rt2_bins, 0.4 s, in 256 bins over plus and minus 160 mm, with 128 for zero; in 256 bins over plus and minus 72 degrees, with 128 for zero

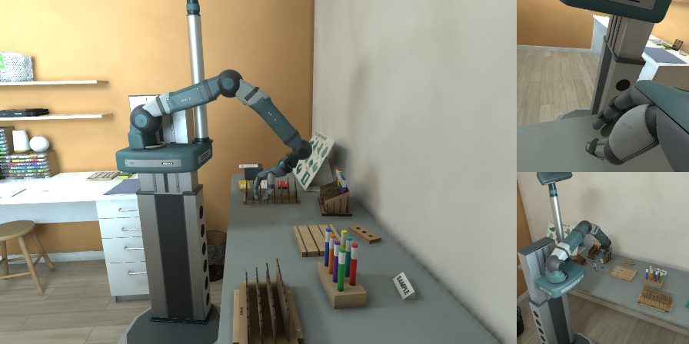R 66 424 133, 42 -23 -88, -49 -87 0, 15, tips 15 32 124, 21 62 126, 4 62 125. Base. Camera 1201 543 534, -96 -11 -26, -11 99 -2

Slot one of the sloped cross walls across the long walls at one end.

0 128 128 128 128 128 128 215 128 128 128 128 128 128 128 128 128 84 128 127
